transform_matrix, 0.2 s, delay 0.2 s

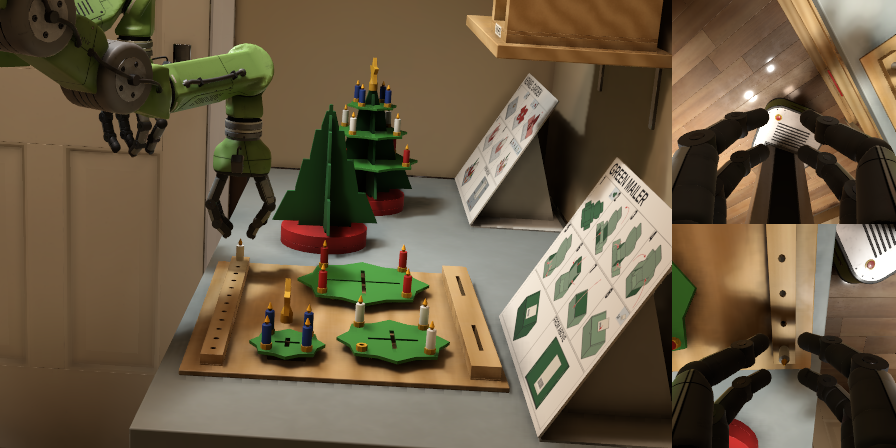R 553 18 87, 0 0 -100, -85 53 0, 24, tips 18 -20 147, 18 20 147, -18 20 147, -18 -20 147. L 439 201 194, -1 1 -100, 35 -94 -1, 26, tips 18 21 146, 18 -21 147, -18 -21 147, -18 21 147. Base. Camera -269 -1545 578, 52 81 -26, 85 -53 6
right matrix: -0.532 -0.847 -0.001 0.553 -0.847 0.532 -0.001 0.018 0.001 0.001 -1.000 0.087; gripper: 0.024; thumb: 0.018 -0.020 0.147; index: 0.018 0.020 0.147; middle: -0.018 0.020 0.147; ring: -0.018 -0.020 0.147
left matrix: 0.938 0.347 -0.005 0.439 0.347 -0.938 0.007 0.201 -0.003 -0.008 -1.000 0.194; gripper: 0.026; thumb: 0.018 0.021 0.146; index: 0.018 -0.021 0.147; middle: -0.018 -0.021 0.147; ring: -0.018 0.021 0.147
base: 0.000 0.000 0.000

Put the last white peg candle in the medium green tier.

right matrix: -0.532 -0.847 -0.002 0.554 -0.847 0.532 -0.001 0.018 0.002 0.001 -1.000 0.057; gripper: 0.020; thumb: 0.018 -0.017 0.146; index: 0.018 0.016 0.146; middle: -0.018 0.016 0.146; ring: -0.018 -0.016 0.146
left matrix: 0.938 0.347 -0.005 0.440 0.347 -0.938 0.007 0.201 -0.003 -0.008 -1.000 0.194
